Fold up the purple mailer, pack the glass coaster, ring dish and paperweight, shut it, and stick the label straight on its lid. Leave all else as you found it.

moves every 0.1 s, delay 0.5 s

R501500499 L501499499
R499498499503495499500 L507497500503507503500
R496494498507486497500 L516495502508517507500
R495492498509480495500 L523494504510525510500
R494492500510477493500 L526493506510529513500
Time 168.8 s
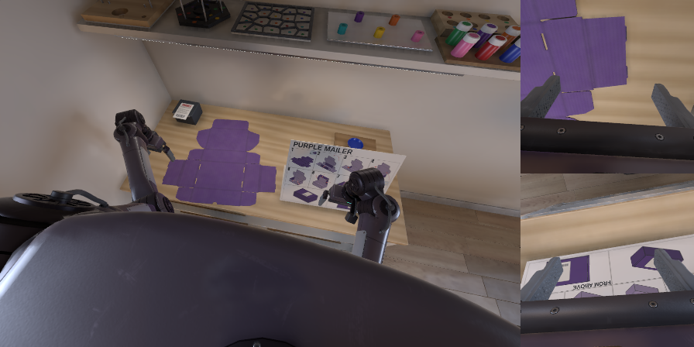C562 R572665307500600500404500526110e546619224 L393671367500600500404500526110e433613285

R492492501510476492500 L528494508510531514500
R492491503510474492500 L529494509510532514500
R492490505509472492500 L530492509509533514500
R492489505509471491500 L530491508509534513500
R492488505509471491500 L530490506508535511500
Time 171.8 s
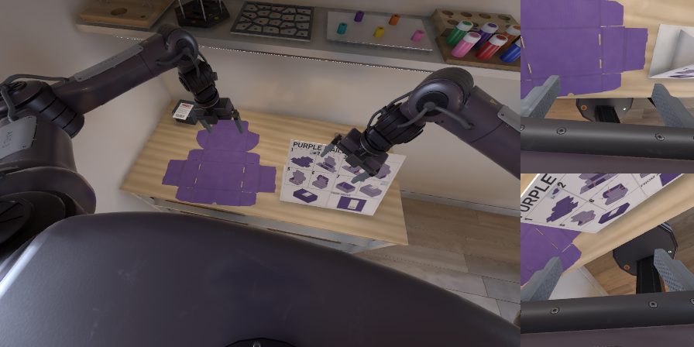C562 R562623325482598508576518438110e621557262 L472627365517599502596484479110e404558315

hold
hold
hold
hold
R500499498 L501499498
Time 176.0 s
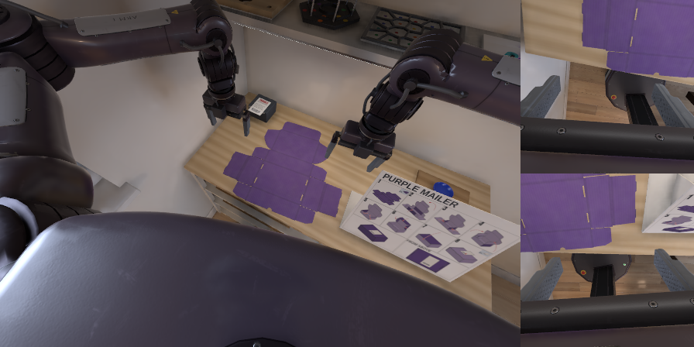C562 R565615325500600500592500461110e615534273 L477618359500600499592500461110e415536323

R500519499e499521502 L500519499e503520501
R500518499e499520502 L500518499e503520501
R500519498e499520502 L500518499e503520501
R500518498e499520502 L500518498e503520501
R500519499e498520502 L500519498e503520501
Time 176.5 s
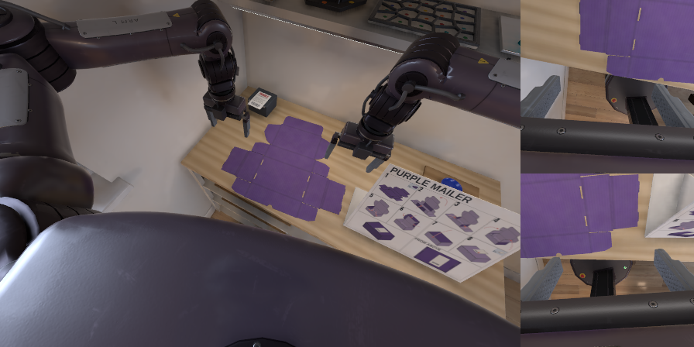C562 R566616325500600500592500461110e615534273 L477619359500600500592500461110e415537323

R500521499e498521502 L500520499e503521501
R500522499e499523502 L500521499e503523502
R500518499e499520502 L500518499e503520501
R500518499e499519502 L500518499e503519501
R500517498e499519502 L500517498e503519501
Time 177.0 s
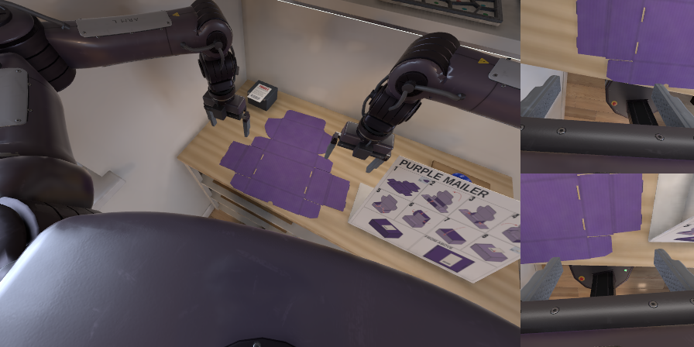C562 R565616325500600500592500461110e615534273 L477619359500600500592500461110e415536323

R500516498e499518502 L500516498e502518501
R500515499e498516502 L500516498e502517501
R500515499e498517501 L500515499e503517501
R500511499e499516501 L500511499e503516501
R500505499 L500505499e502509501
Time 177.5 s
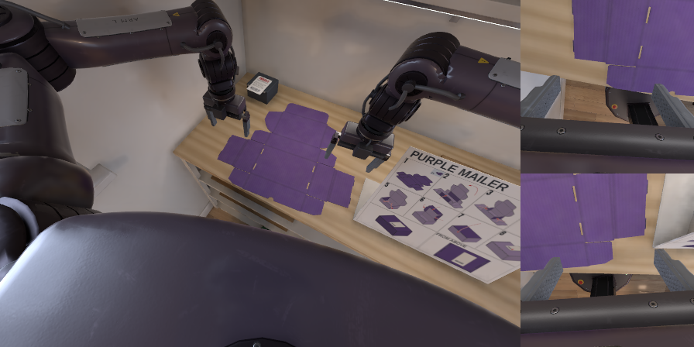C562 R566616325500600500592500461110e615534273 L477619359500600500592500461110e415537323

hold
hold
hold
hold
hold
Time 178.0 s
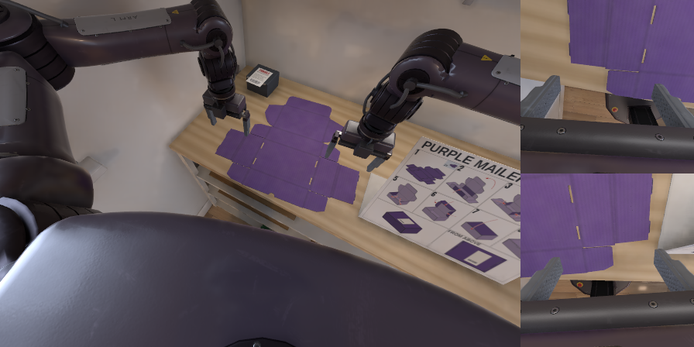C562 R566614325500600500592500461110e615534272 L477617359500600500592500461110e415536323

R505508507500500500460e495496504 L503507509500500500460e513496506
R511516516500500500460e492492507 L507514520500500500460e522491509
R517522525500500500460e490499511 L511519530500500500460e532490511
R520526530e489509514 L513523536e539497513
R522528532501500500460e488514516 L514524539501500500500e542508513
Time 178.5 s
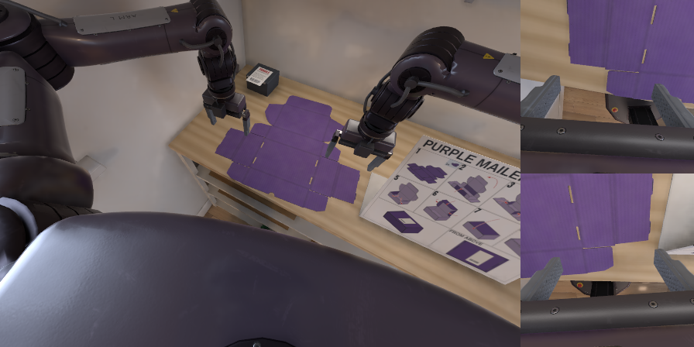C562 R566614325500600500592500461110e615534273 L477617359500600500592500461110e415536323

R521528531501500500460e486516517 L514525538501500500460
R520528530501500500460e482516519 L513525536501500500460
R518529528501500500460 L511526534501500500460
R515530523501500500460 L510528528501500500460
R511532517501500500471 L508531520501500500460
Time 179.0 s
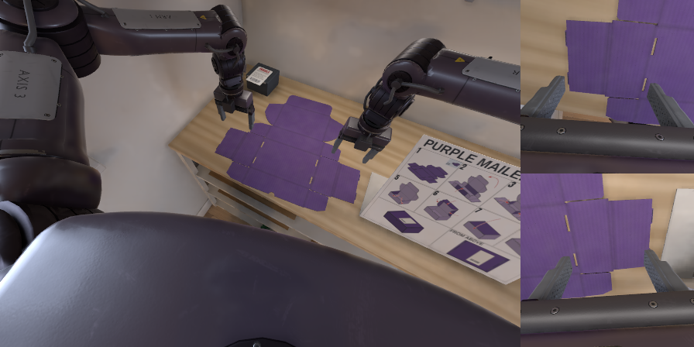C562 R573625338500600499592500461079e611533277 L482626374500600499592500461092e428532327

R506529509 L505528511
R502524502 L501525503
R500519499 L499520498
R499515498 L499515496501500499500
R499511499 L498511496
